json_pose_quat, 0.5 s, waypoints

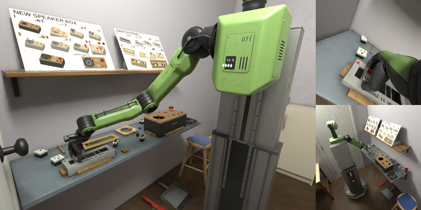R 418 -573 819, 0 -1 -100, 4 -100 1, 49, tips 15 16 124, 24 80 125, 6 80 125, -10 41 59. Base. Camera 645 184 1271, -69 -68 -25, -70 71 3
{"arm": {"position": [0.418, -0.573, 0.819], "rotation": [0.007, 1.000, 0.021, 0.001], "gripper": 0.049, "thumb": [0.015, 0.016, 0.124], "index": [0.024, 0.080, 0.125], "middle": [0.006, 0.080, 0.125], "ring": [-0.010, 0.041, 0.059]}, "base": [0.000, 0.000, 0.000]}

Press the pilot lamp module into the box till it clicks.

{"arm": {"position": [0.418, -0.572, 0.842], "rotation": [0.020, 1.000, 0.021, -0.002], "gripper": 0.051, "thumb": [0.015, 0.014, 0.125], "index": [0.023, 0.080, 0.125], "ring": [-0.010, 0.041, 0.066]}}
